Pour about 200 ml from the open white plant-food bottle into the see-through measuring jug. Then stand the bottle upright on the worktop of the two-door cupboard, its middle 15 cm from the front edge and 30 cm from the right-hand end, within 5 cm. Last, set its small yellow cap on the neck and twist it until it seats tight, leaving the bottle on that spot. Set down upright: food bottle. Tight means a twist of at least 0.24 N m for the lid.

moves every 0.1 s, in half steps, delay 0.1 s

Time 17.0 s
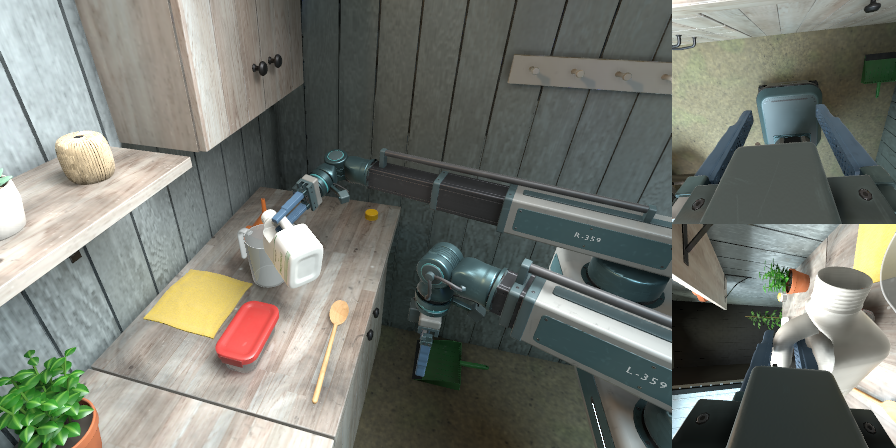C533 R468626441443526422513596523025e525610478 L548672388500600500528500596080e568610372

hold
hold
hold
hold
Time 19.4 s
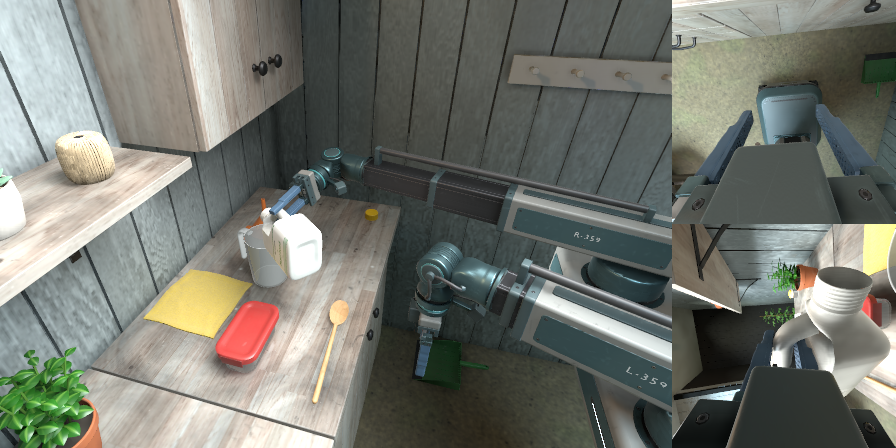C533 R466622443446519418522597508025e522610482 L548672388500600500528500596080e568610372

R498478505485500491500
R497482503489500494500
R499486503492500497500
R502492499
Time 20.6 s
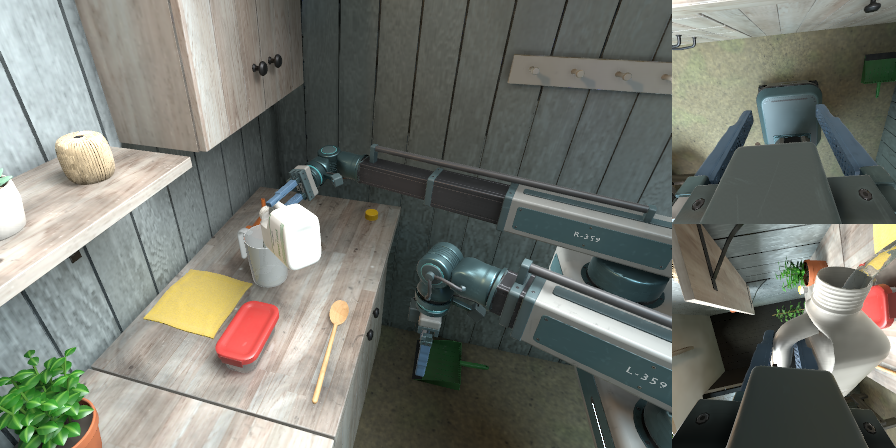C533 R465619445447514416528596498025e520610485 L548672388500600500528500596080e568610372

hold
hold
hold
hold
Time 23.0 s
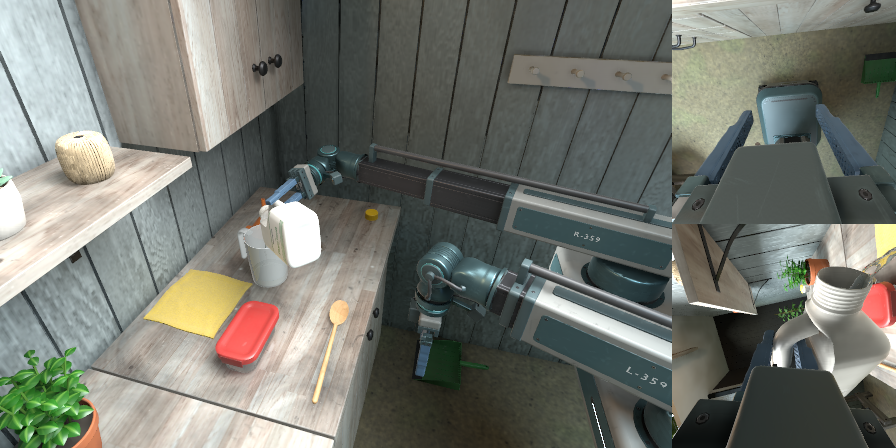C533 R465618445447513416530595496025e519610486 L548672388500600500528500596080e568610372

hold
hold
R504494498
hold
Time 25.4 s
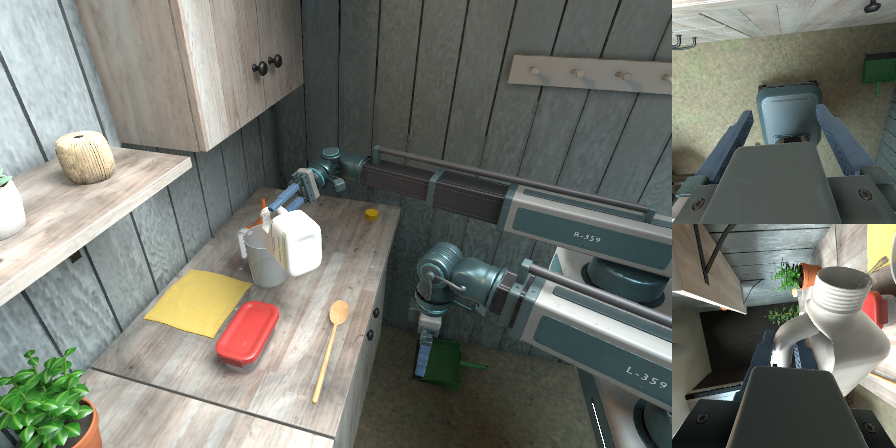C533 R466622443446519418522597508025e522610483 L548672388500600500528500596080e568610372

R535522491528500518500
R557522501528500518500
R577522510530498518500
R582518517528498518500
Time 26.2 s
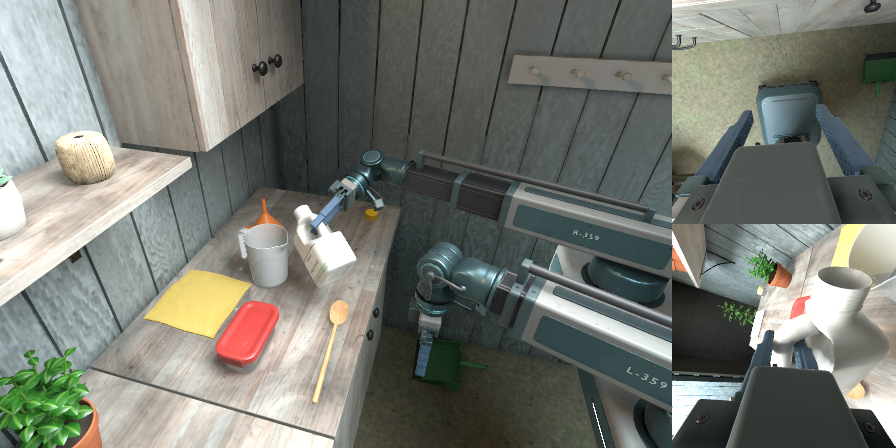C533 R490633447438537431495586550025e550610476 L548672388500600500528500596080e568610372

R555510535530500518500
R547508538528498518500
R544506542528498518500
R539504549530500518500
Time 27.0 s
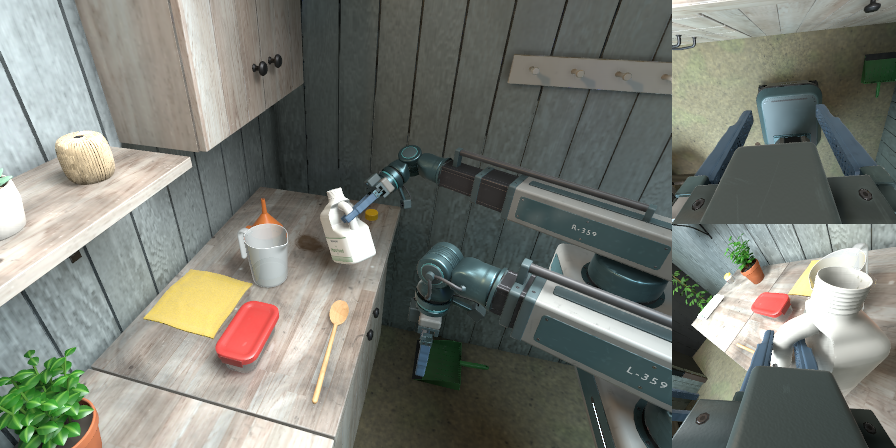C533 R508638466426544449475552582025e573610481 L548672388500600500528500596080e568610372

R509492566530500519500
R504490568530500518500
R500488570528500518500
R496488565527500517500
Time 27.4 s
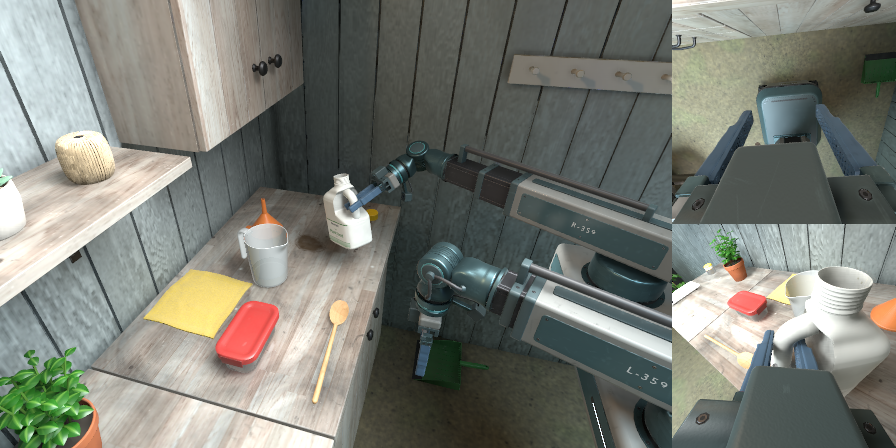C533 R510637480420543459469528591025e577610488 L548672388500600500528500596080e568610372

R494488555523500514500
R494488542516500511500
R496490530511500506500
R497492514506500504500
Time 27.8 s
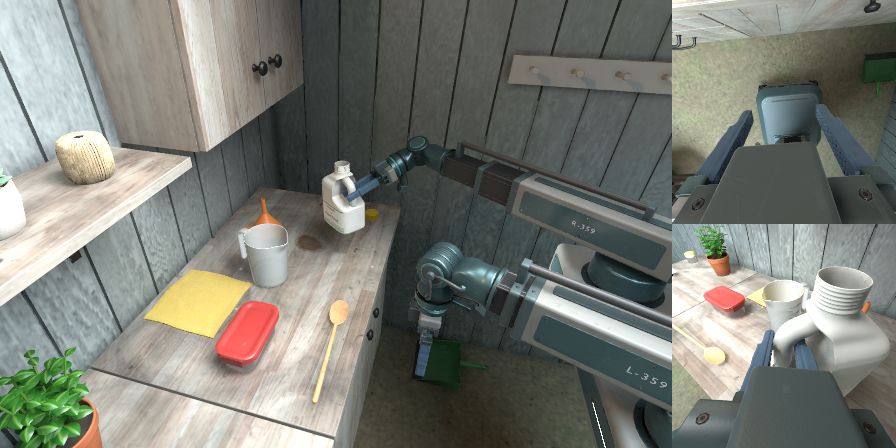C533 R509636493416541465467510594025e578610496 L548672388500600500528500596080e568610372

hold
R503494497503500501500
hold
R503494497503500501500
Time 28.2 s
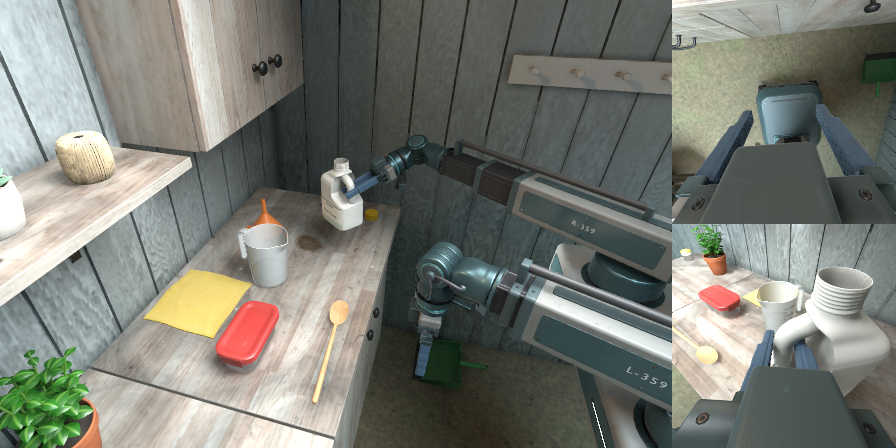C533 R508635495415540466466507594025e577610497 L548672388500600500528500596080e568610372

R501496497
R502504499503500501500e501508497 L503506497e499508503
R504516498e502522499 L503520497e499522503
R504532498e501536497 L501536497e499536503
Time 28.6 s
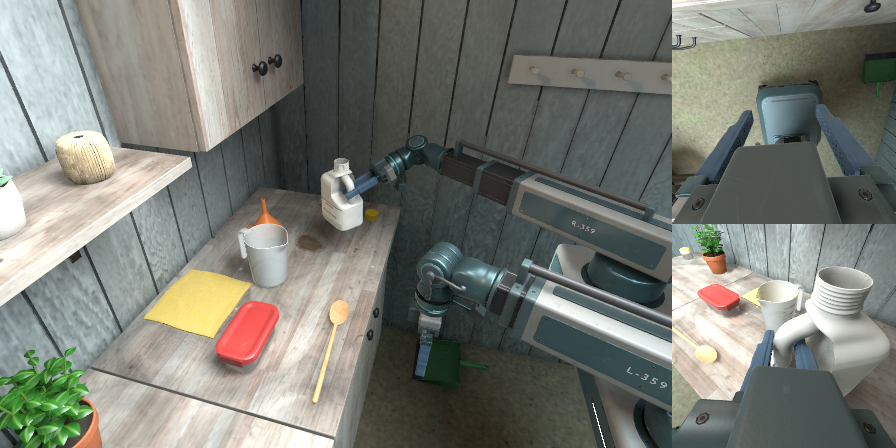C533 R508636495415541467466506594025e577610497 L548673388500600500528500596080e568610372

R501546497e499544498 L501548497e497544503
R501552497e498546496 L501556497e497546503
R503550497502500504500e499544498 L502556499e497544503
R504546498e501544497 L502556499e497544503
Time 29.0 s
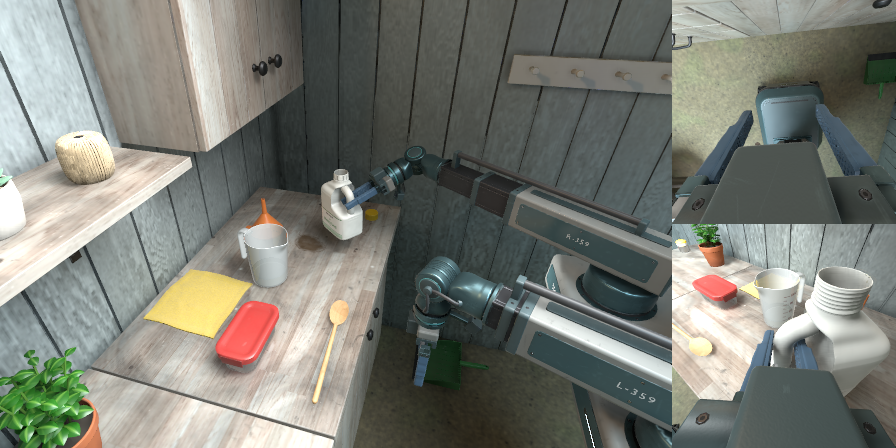C533 R508645495415542467466506594025e577619497 L548682388500600500528500596080e568619371

R502544499e502544499 L501554497e499544503
R502544499e500544500 L501554497e499544503
R503544497e501544497 L501554497e499544503
R503536497e504544498 L502546499e499544503
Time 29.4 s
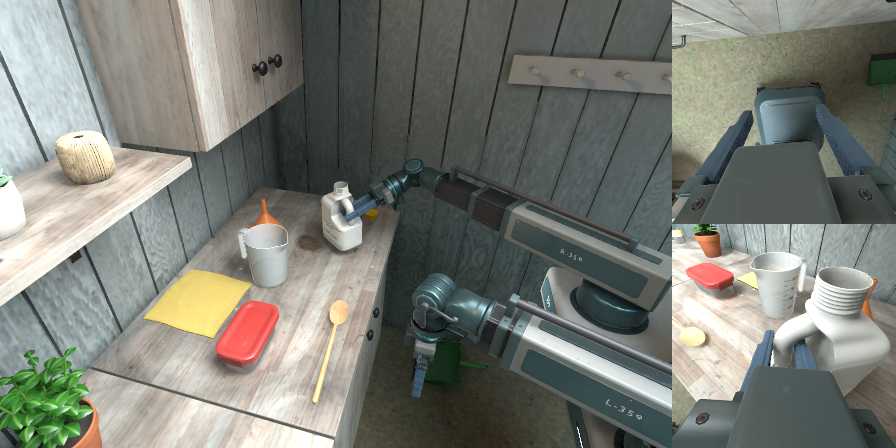C533 R508656495415542467466506594025e577629497 L548692388500600500528500596080e568629372

R503522497e504534500 L501532497e499534503
R502506499
hold
L502496499
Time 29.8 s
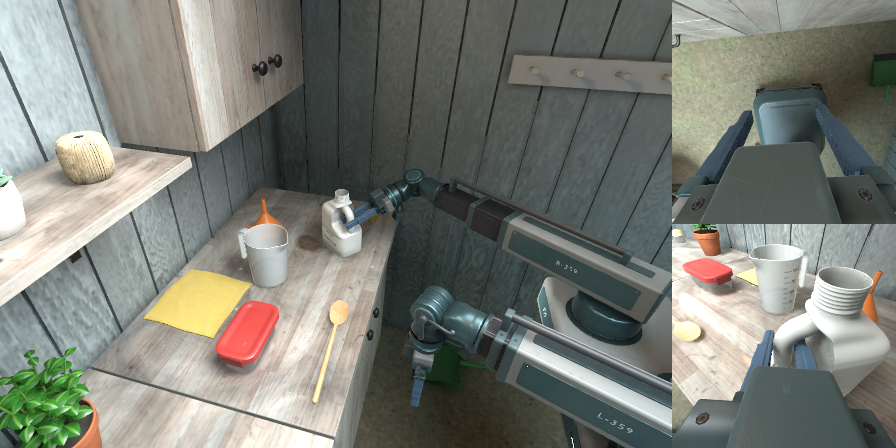C533 R508661495414539467466506594025e578636497 L548699388500600500528500596080e568636372

hold
hold
R502496499501500502500 L500498500497500499500
hold
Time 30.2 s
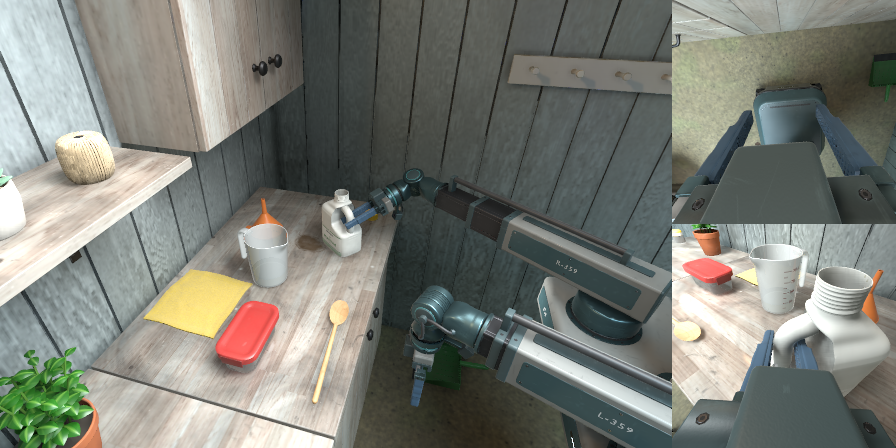C533 R508661495414539467466506594025e578636497 L549699388500600500528500596080e568636372

L500498500500500500500
hold
R501498497500500500510
R501498497500500500507
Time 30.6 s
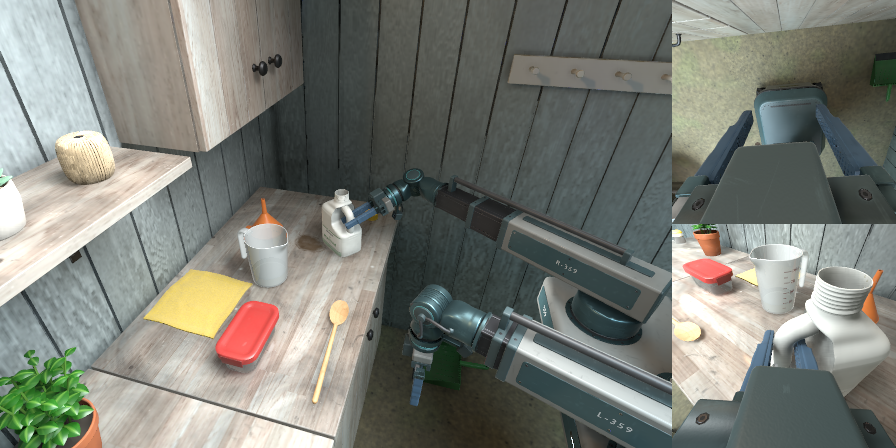C533 R508661495414539467466506594025e578636497 L548699388500600499528500596080e568636372

L501498497
hold
R504498500
R517500504502500499500
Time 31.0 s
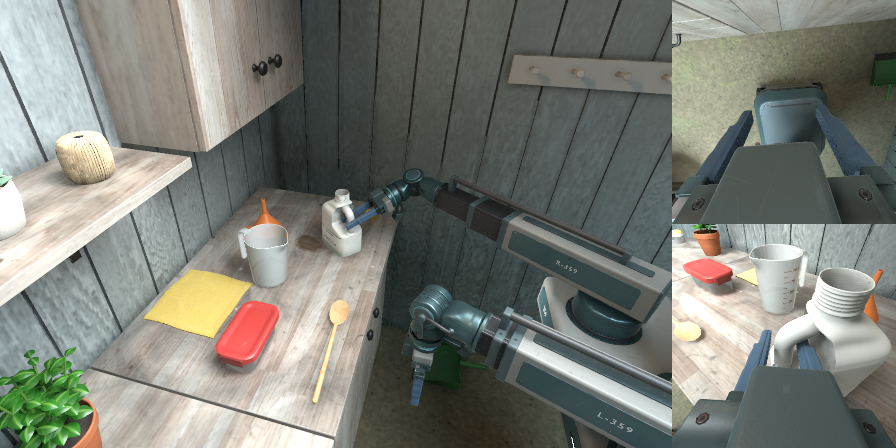C533 R508661495414539467466506594032e578636497 L548699388500600500528500596080e568636372

R532502508
R548500516
R557498521
R549496518500500500500
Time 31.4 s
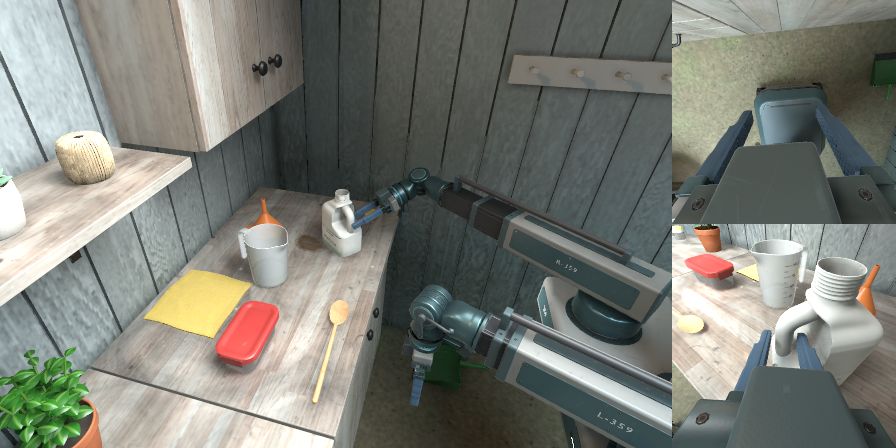C533 R514661497415540467466505594032e583636499 L548699388500600500528500596080e568636372

R535498511
R519498505
hold
hold
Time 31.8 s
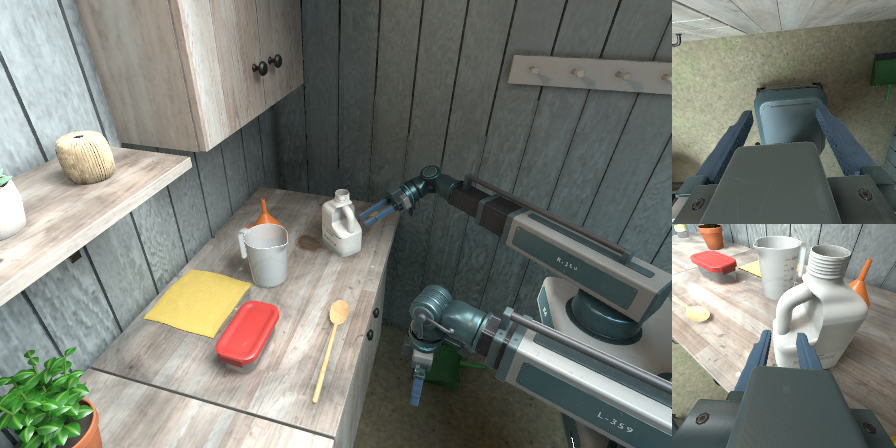C533 R522661500415540467466506594032e589636501 L548699388500600500528500596080e568636372

hold
hold
hold
R499496498
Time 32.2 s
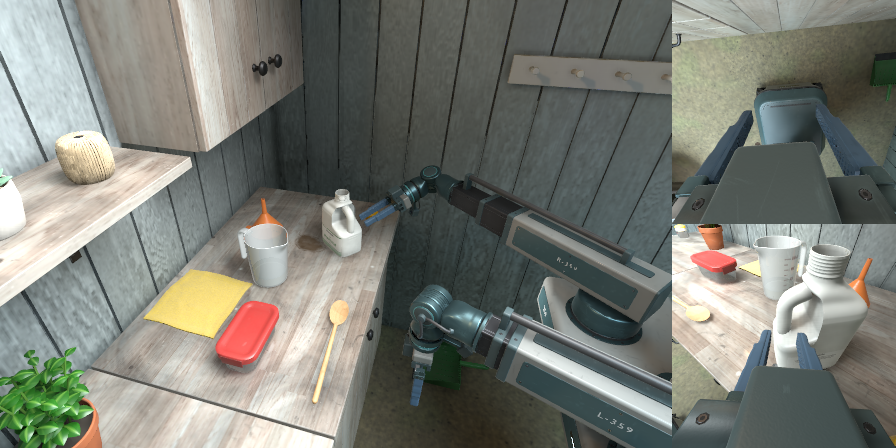C533 R522661500415540467466506594032e589636501 L548699388500600500528500596080e568636372

hold
hold
hold
R502492499 L501492497
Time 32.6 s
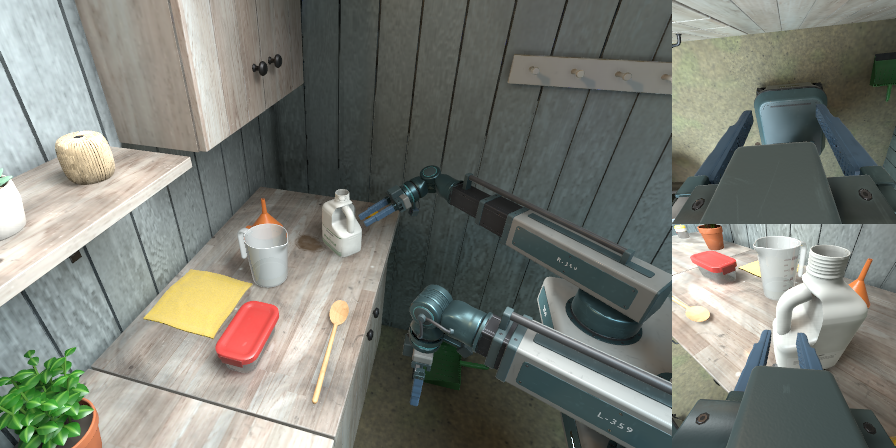C533 R522661500415540467466506594032e589636501 L548699388500600500528500596080e568636372

R502480499e500482500 L501480497e500482500
R501464497e500468500 L502464499e500468500
R501450497e502458499 L502450499e500458500
R501440497e503454501 L502440499e500454500
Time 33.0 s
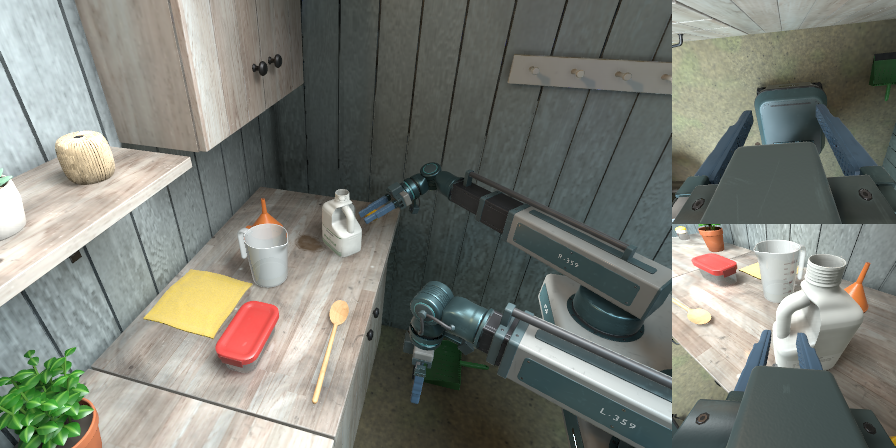C533 R522658500415540467466506594032e589632501 L548695388500600500528500596080e568632372

R502442499e503456501 L499440498e500456500
R502446499e503456501 L499442498e500456500
R501446497e500456500 L501442497e500456500
R501452497e499456498 L502446499e502456499
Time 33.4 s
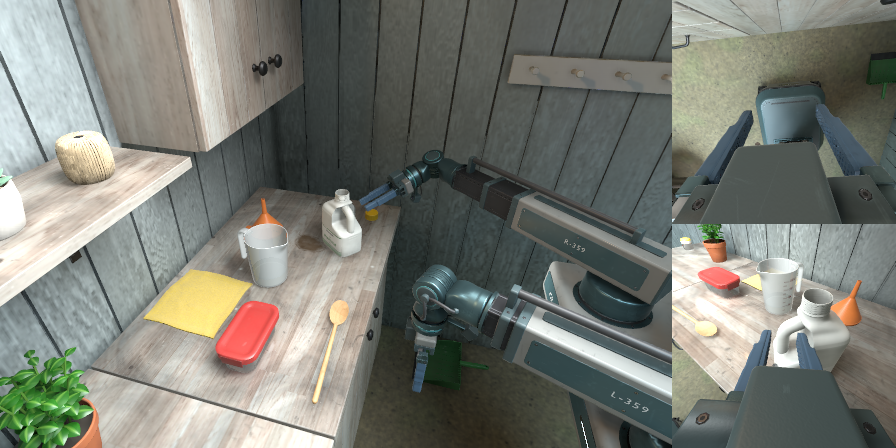C533 R522647500414539467466506594032e590622501 L548685388500600499528500596080e568622372

R501466497e497462499 L502460499e500462500
hold
L501494497
hold
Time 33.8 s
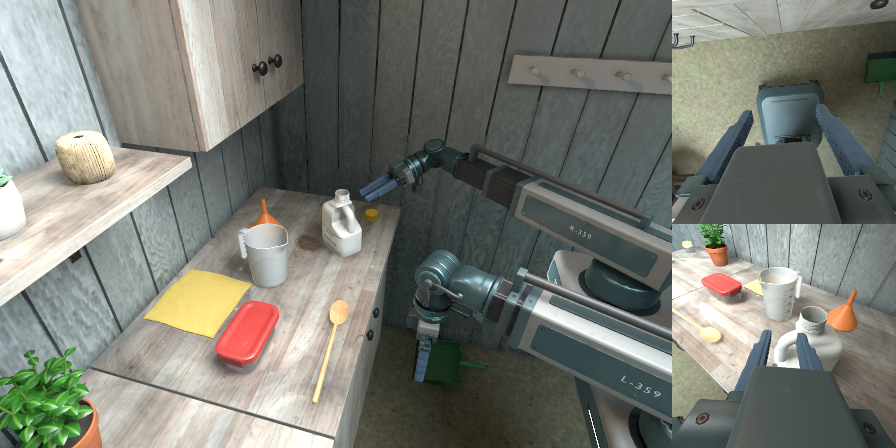C533 R522640500415540467466506594032e589614501 L548677388500600500528500596080e568614372

hold
R502498499502500499536
R507510501506498493500
R514526503512496488500
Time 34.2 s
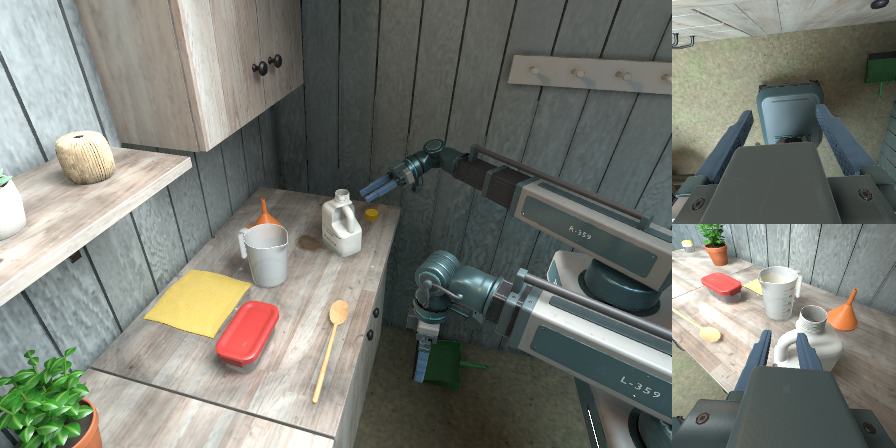C533 R522640500415541467466505594032e589615501 L548677388500600500528500596080e568615372

R523544507521490482500
R530556513529486476500
R533568525535480471500
R534574533541474469500
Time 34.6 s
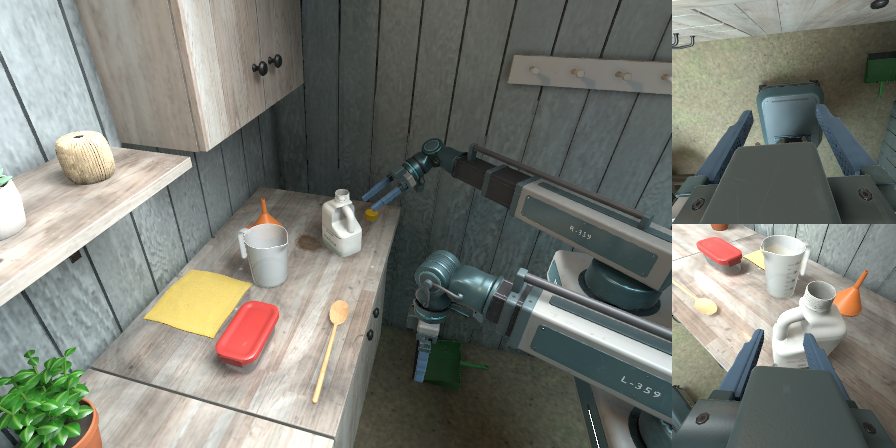C533 R526650503423555469460496592057e589615502 L548677388500600500528500596080e568615372

R533572546545470467500
R532564554543466468500
R526556560541462469500
R523548567538460468500
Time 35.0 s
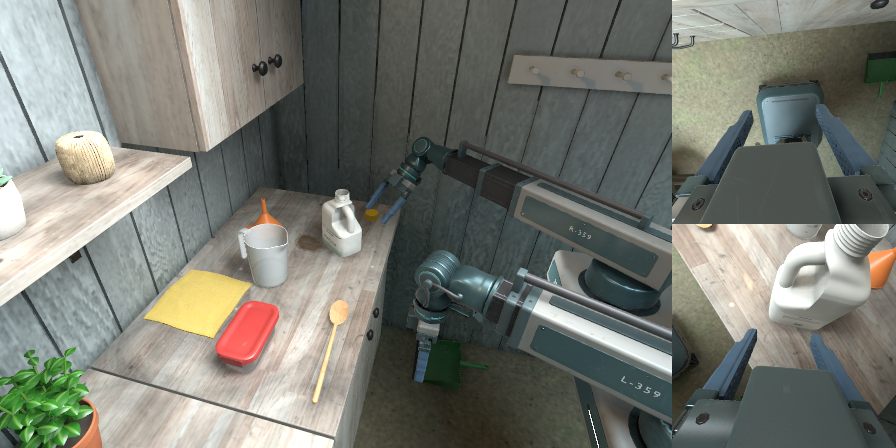C533 R533665512445580476439481577068e582615508 L548677388500600500528500596080e568615372

R516540572534460468500
R510532578532458468500
R504526583532456468500
R498518584528456468500
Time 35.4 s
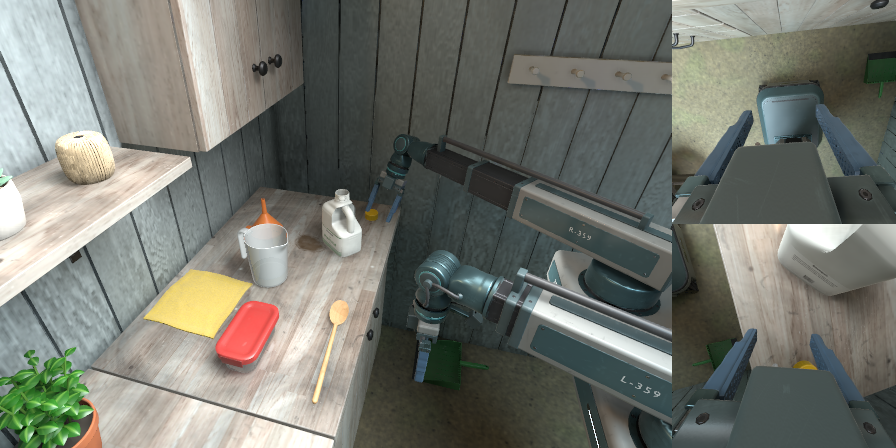C533 R537674528471595485415481548068e570615518 L548677388500600500528500596080e568615372

R494510577523460473500
R492504567518466477500
R491500550512476482500
R490498533508484488500
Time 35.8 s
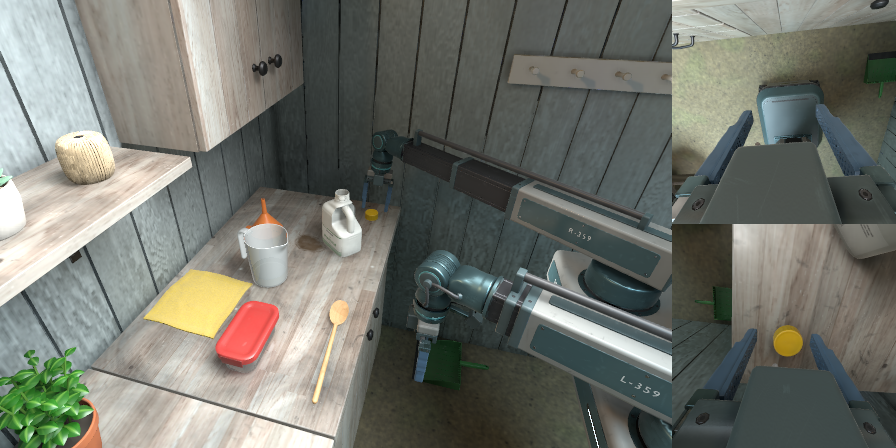C533 R535677545494600497402495518068e555615528 L548677388500600500528500596080e568615372

R496496517506490493500
hold
hold
hold
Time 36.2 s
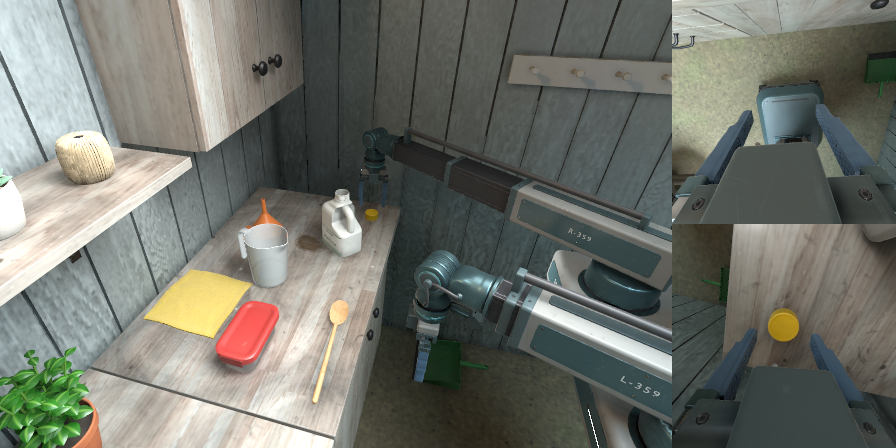C533 R534678550500600501400500509068e550615531 L548677388500600500528500596080e568615372

hold
hold
R501502497 L502504499
R501514497e501518502 L502516499e500518500
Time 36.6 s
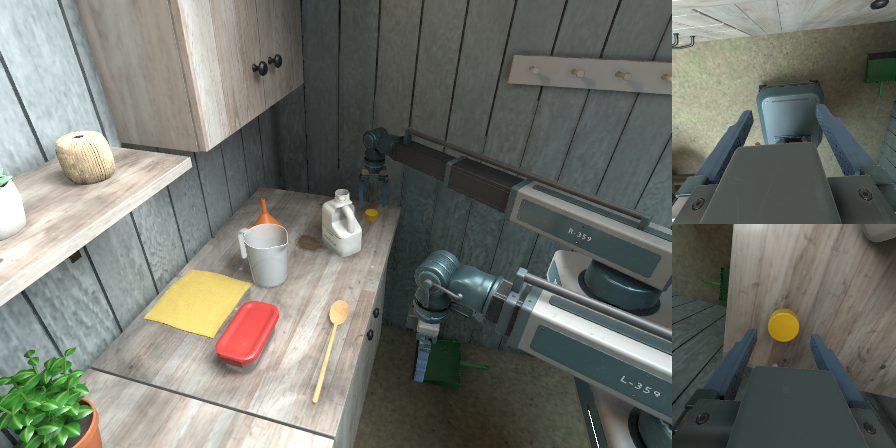C533 R534678550500600501400500510068e550615531 L548677388500600500528500596080e568615372

R501530497e501534502 L501532497e500534500
R501540497e501542502 L501542497e500542500
R502538499e501542502 L501540497e500542500
R502524499e501528502 L502526499e500528500
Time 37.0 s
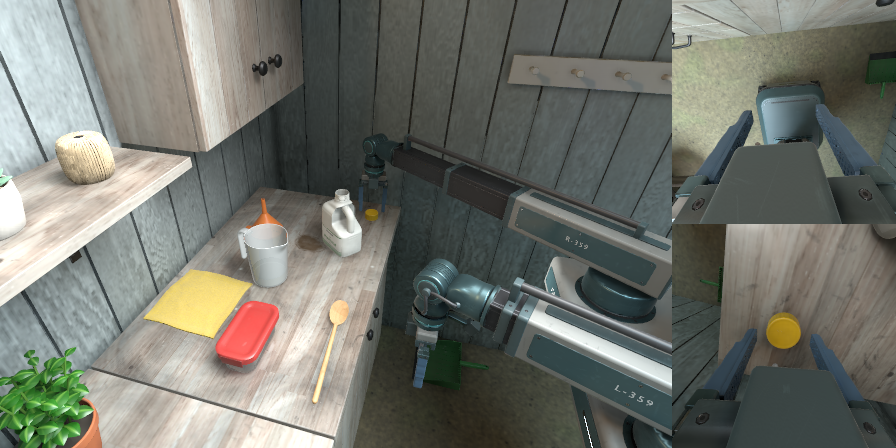C533 R534684550500600501400500510068e550621531 L548684388500600500528500596080e568621372

R501508497
hold
L501496497
hold
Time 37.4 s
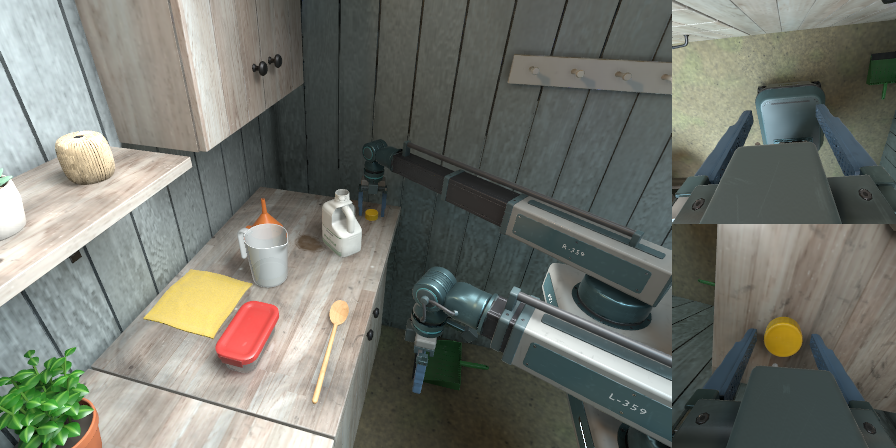C533 R534687550500600501400500510068e550624531 L548687388500600500528500596080e568624372

hold
R502496499500500500460 L501498497
R502496499500500500460
R502496499500500500460
